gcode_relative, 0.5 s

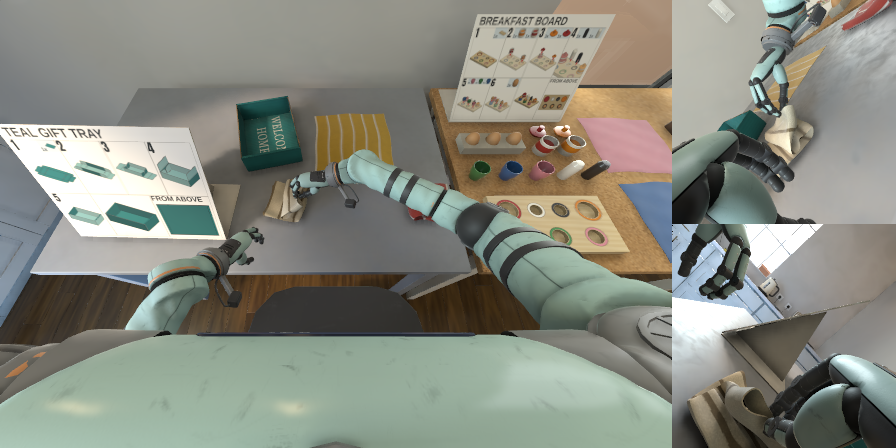R 447 105 857, 1 46 -89, 3 89 46, 0, tips 14 36 103, 17 48 106, 3 45 104. L 277 205 868, 17 -6 -98, -92 34 -18, 36, tips 13 -15 104, 18 -64 105, 3 -64 105. Base. Head 0 60. Camera 94 1 1403, 43 0 -90, 0 -100 0

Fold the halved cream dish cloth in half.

T1 G91 G1 X-1.1 Y-34.3 Z25.6 A-2.4 B0.1 C-0.8 S0.0
T2 G91 G1 X0.0 Y0.0 Z0.0 A0.0 B0.0 C0.0 S36.0
